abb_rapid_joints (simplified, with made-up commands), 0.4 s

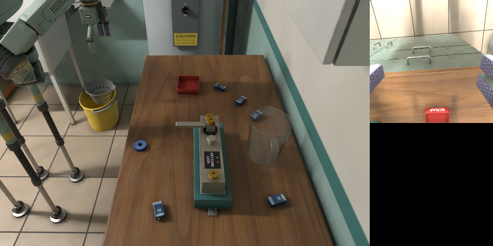R joints 64 123 -52 98 -47 115 -124, 574 -4 202, 0 0 -100, 0 100 0, 120. Torso joints 539. Base. Camera 1001 -944 702, -9 73 -68, 99 10 -2
MoveAbsJ [64.5,123.1,-52.0,98.4,-47.0,115.5,-124.2], v10, fine, tool0;
g_MoveTo 120.0;
Set_torso [538.7];
Set_base [0.0,0.0,0.0];

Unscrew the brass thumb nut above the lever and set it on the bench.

MoveAbsJ [64.5,122.9,-52.0,98.6,-47.1,115.4,-124.1], v150, fine, tool0;
Set_torso [584.9];
